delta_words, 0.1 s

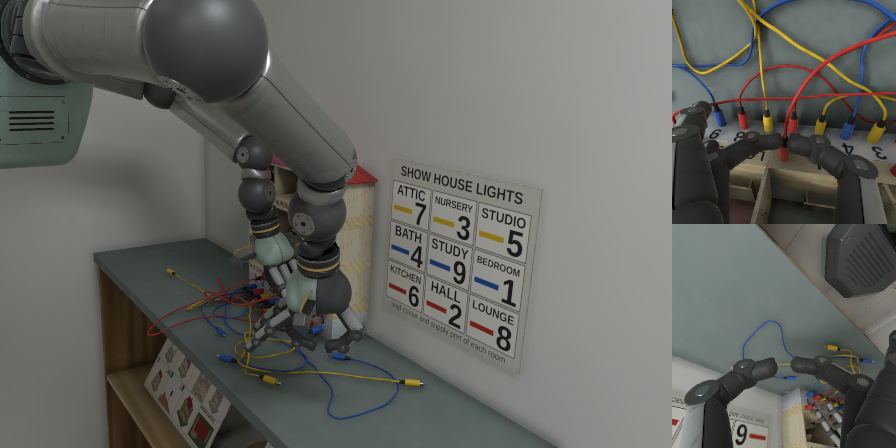R -7 410 834, 5 97 25, -98 0 17, 12, tips 0 -16 129, 23 102 129, 0 14 131, -23 103 129. L -92 482 1223, 25 97 3, -52 11 84, 3, tips 0 12 129, 23 -81 144, 0 -8 131, -23 -80 144. Base. Camera 542, 1 25 97, 100 -4 0

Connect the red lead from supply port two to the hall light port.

R right 1 away 1 tipaway 0 close 1t500500500i500499501m500500500r500501500 L right 9 up 3 away 6 tipaway 0 close 3t500496498i500502501m500506497r500501501 B500500500
